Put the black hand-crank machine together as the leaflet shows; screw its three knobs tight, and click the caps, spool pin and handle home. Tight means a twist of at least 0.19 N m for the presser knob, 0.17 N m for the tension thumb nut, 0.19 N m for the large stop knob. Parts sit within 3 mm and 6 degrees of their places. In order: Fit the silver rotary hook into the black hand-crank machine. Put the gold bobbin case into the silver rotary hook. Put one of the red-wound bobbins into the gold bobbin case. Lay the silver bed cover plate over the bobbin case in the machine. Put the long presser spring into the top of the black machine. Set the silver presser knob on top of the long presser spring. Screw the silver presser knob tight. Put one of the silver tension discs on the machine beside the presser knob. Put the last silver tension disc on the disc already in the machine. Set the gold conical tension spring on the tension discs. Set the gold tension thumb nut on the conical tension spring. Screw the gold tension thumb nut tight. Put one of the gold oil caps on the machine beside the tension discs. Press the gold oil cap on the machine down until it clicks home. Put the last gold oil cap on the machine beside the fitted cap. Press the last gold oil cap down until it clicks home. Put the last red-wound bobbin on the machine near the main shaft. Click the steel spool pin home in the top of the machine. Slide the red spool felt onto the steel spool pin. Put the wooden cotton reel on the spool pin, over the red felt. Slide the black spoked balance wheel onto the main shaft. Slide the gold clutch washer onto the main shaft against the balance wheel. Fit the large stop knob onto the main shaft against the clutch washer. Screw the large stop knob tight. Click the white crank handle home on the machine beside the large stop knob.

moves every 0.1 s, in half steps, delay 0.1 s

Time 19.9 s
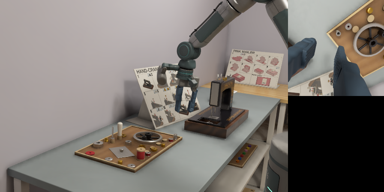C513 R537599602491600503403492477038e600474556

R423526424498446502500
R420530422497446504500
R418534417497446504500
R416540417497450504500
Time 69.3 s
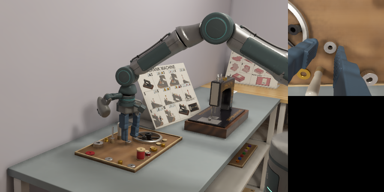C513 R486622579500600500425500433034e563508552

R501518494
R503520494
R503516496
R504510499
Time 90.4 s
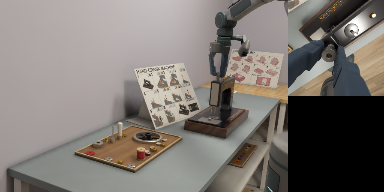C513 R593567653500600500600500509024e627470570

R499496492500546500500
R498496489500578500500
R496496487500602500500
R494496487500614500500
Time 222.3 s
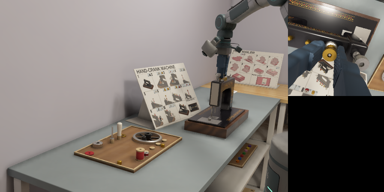C513 R595569662500600500430500428022e627474578

R499498506500614500500
R501498506500612500500
R503498507500612500500
R505498507500614500500
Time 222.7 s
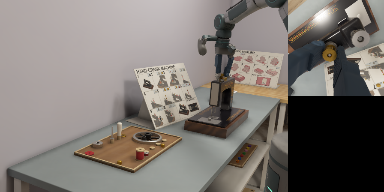C513 R594570664500600500400500502022e626476579

R507498505500614498500
R509498506498612498500
R510498504498612500500
R512498502500614500500
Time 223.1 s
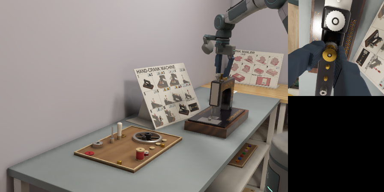C513 R595570666500600500433500575022e626477581

R512498500500614498500
R512498498500614498500
R502498498500500500500
hold
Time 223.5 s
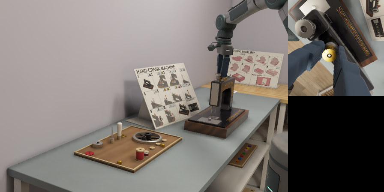C513 R597570667500600500502500600023e627477581

hold
hold
hold
R502496498500500500500
R504496499500512500500
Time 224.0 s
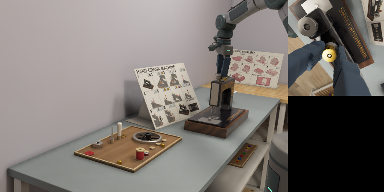C513 R596570667499600500479500598022e627477581

R504496499500526500500
R507496497500536500500
R505496497502538500500
R505496497502538500500
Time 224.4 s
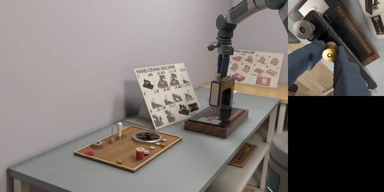C513 R597570667499600500501500600022e627477581

R505496497500538500500
R507496497500538500500
R507496497500536500500
R505496497500528500500
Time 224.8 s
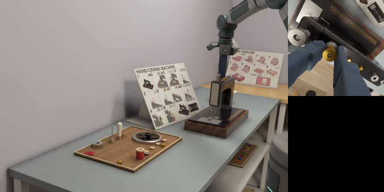C513 R598570667499600500526500597022e628476581

R505496497500520500500
R504496499502516500500
R504496499502514500500
R502496498500514500500
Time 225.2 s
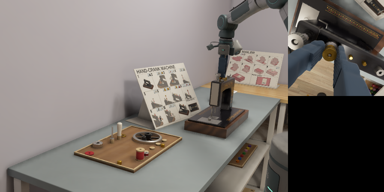C513 R598570667499600500536500593023e628476581

R502496498500516500500
R505496497500524500500
R505496497502530500500
R505496497500522500500
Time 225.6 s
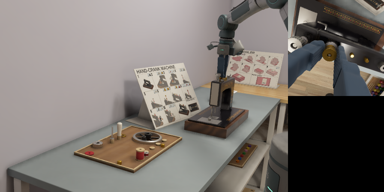C513 R598570666499600500550500587023e628476580

R502496498500510500500
hold
hold
R502496498500500500510
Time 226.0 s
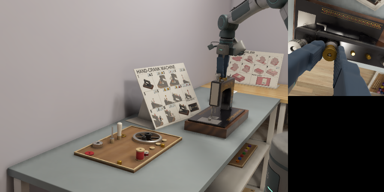C513 R598570666499600500553500585022e628476581

hold
hold
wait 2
R502496498
R502492500
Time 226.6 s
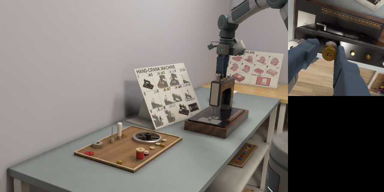C513 R599569667499600500553500585032e628476581

R502480500
R502466498502500500492
R501452494
R497446491
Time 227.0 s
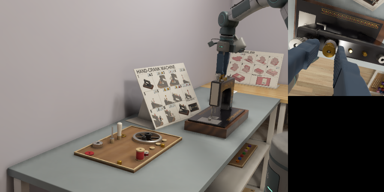C513 R599565667499600501553500584025e628475580

R487446482500498500500
R477454470500494500500
R465464456500490498500
R455476444500486498500
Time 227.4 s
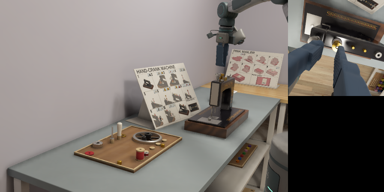C513 R594554661500600501550499587024e628471573

R441490427500482500500
R429498415502478500500
R422508408502474500500
R418516405502472498500
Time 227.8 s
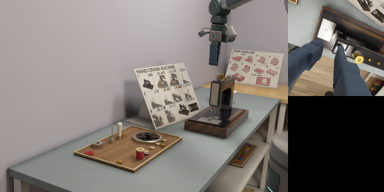C513 R579554645500600503536498593024e625467563

R419522403502468498500
R419524403504466501500
R421528404504464503500
R420532406502462500500
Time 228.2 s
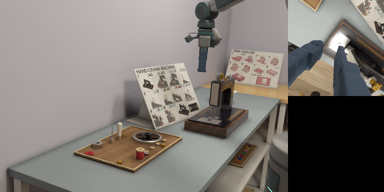C513 R562560625500600506513494599024e620464553

R420534406502462500500
R420536408504462501500
R420536406504460503500
R420540406502458502500
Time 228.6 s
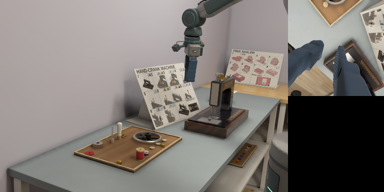C513 R545568605499600509484491598024e614464547

R420542408502460502500
R422542410504460503500
R422544410503460505500
R422546408503460505500
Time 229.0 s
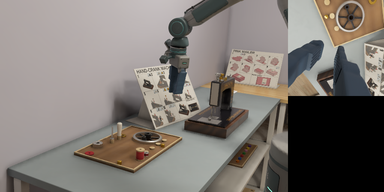C513 R528577586496599511456489589024e605467543

R422548410501462504500
R422548410501462504500
R421552412501464504500
R421552412501466504500
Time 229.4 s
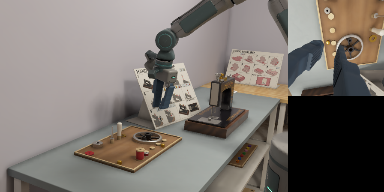C513 R511588567491599511434486574024e594472538

R423556412501468504500
R425558415501470504500
R427564417501474504500
R430566421501476504500
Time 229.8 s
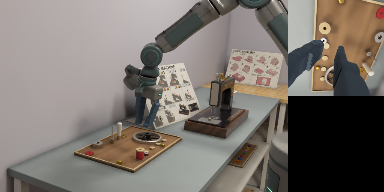C513 R497599551488599510421484559024e584478533

R439566431499482504500
R450564445499486504500
R464562462
R476556474
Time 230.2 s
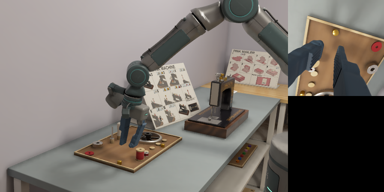C513 R484615536485598509414483548024e569492526

R488544488
R496530497
R502514500
R502504500
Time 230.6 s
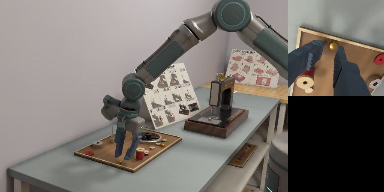C513 R483622535485598509414482548024e565497526

hold
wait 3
R501496504
hold
hold
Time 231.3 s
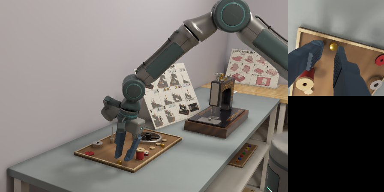C513 R482622535484598509414482548024e565497526

hold
R499508504
R495518507500502500500
R495522507
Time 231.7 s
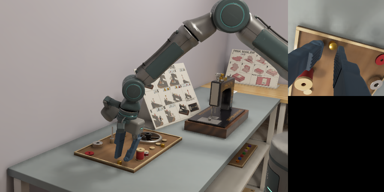C513 R482624536485598509415482549024e564499526

R497518504
R504510501
R506504499500500500494
R506504499
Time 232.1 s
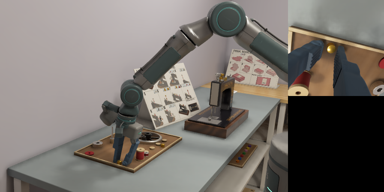C513 R482627536485598509415482549023e563500527

R502504498
R502502498
R502502498500500500494
hold
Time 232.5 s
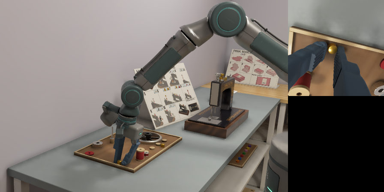C513 R482628536485598509415482549015e563501526

hold
hold
R502488500
R502472500
R504446503500502500500
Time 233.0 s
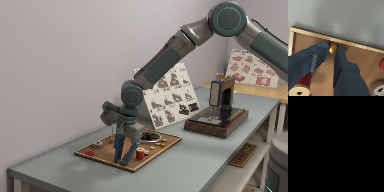C513 R482626536485598509415482549015e564499526

R507428505
R512416510500504500500
R517412517500508500500
R522414524500510500500
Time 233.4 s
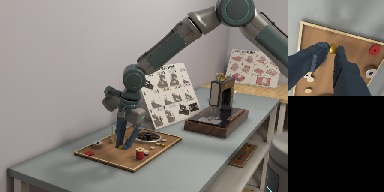C513 R484609538485598509416482552015e571490527

R529418531500510500500
R539420543500512500500
R548418553500514498500
R559420562500514498500
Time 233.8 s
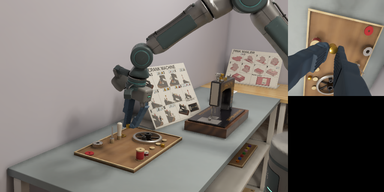C513 R491593547486598511421482559015e582480530

R563424569500516498500
R570430577500518500500
R576436582500520500500
R581442588500522498500
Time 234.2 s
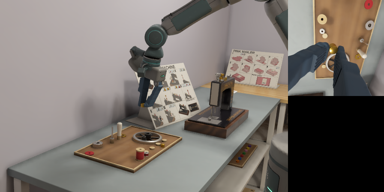C513 R503580560487598512428482567015e592472534

R582446591500522498500
R584452593500522498500
R586456593502524498500
R585460595502524498500
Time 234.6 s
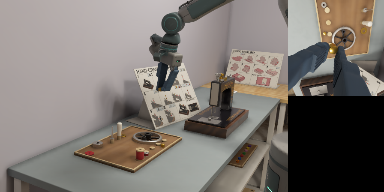C513 R523568582489598514442483579015e609464539

R587464596502524498500
R587468596500524498500
R589472596500526498500
R589474598502526500500
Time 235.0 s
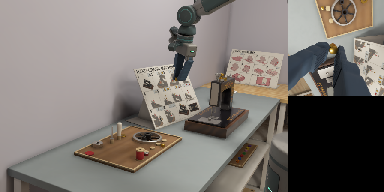C513 R541562603492599515457483588015e618462543

R589476598502524498500
R589478598502522498500
R589482598502522498500
R591484598502524498500
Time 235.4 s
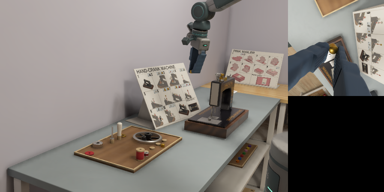C513 R559557623494599516472483594015e624461548

R591488598500522498500
R591490600502520498500
R591494600502520498500
R591498598502520498500
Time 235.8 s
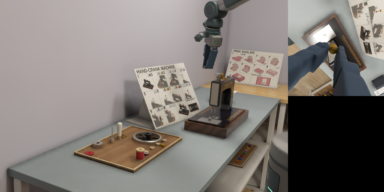C513 R578555644497599517487483598015e627463556

R589502598502518498500
R587508596502514498500
R582514591502512500500
R574522581502510500500
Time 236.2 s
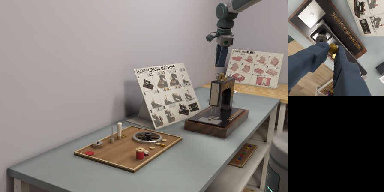C513 R593557662499599517496483599015e629467565

R563528569502508498500
R548538551
R535542536
R519538519
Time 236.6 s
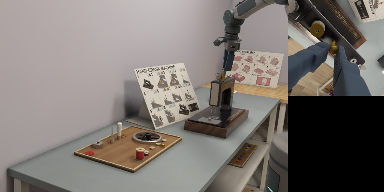C513 R606565676500599517501483599015e631473578

R509530508
R502516498
hold
hold
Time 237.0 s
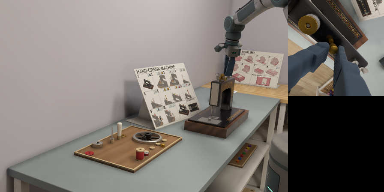C513 R607569678500598518501482598015e631475580

hold
hold
R501498496
R501498494
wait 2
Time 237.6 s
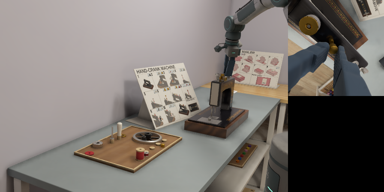C513 R607569677500598518501482598015e631474579

hold
R500498498
R496498497
R494498497
R495500495
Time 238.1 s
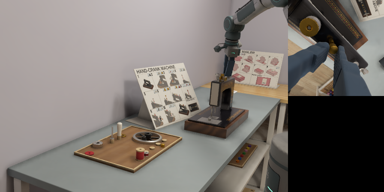C513 R606570677500598518501482598015e631475579

R497502495
R501504496
R502506498
R502506498
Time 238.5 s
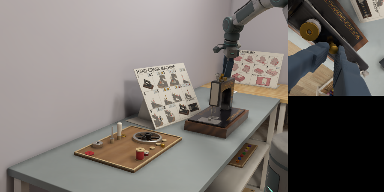C513 R605571677500598518501482598015e630475580

R500506498
R501506496
R503506496
R503506496
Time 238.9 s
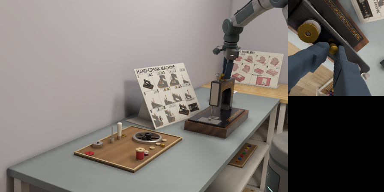C513 R605573677500598518501482598015e630475580

R503506496
hold
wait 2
R501496496500500500508
hold
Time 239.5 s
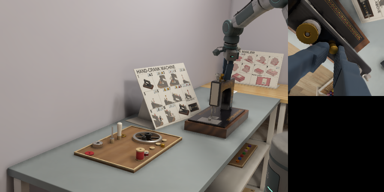C513 R605574677500598518501482598015e630475580

hold
hold
R502498498
hold
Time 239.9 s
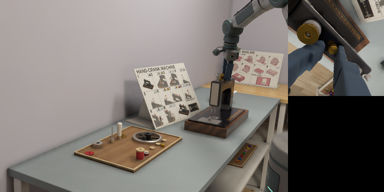C513 R605574677500598518501482598023e630475580

R502492498
R502480498498500502500
R499472496
R495472491498500500500
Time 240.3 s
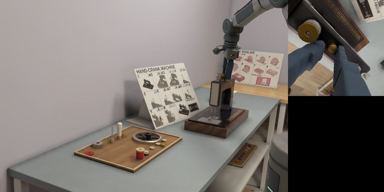C513 R605571677500599517501483599023e631475580

R492482487498500500500
R490496484
R494508487
R496512489
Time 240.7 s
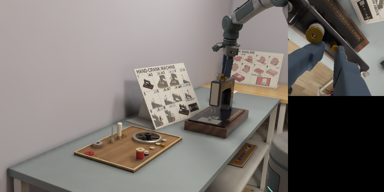C513 R604570675500599516501484599022e630474579

R495514495
R496514497
R496518497
R496522497
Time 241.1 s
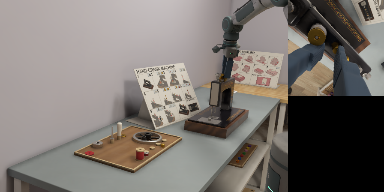C513 R604570674500599516500484599022e630474579

R496524497
hold
hold
hold
R496508497
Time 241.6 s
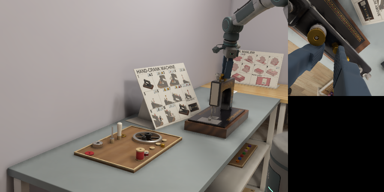C513 R604571674500599516501484599023e630474579

R496490497
R494462497
R495432495500500500500
R490414488500494502500
